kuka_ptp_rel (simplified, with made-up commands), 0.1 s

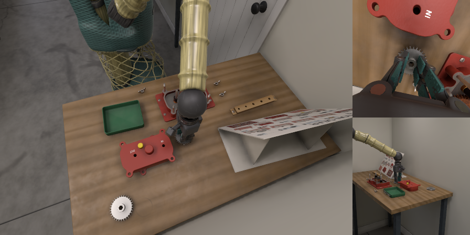R joints 139 20 -70 92 37 -60 -111, 417 -867 36, -1 0 -100, -39 92 1, 23. Torso joints 432. Base. Camera 370 -1129 672, 1 47 -88, 100 4 4

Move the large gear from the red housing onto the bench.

PTP_REL {A1 -0.15, A2 -0.06, A3 0.12, A4 0.21, A5 0.02, A6 0.44, A7 0.01}
GRIP(44.4)
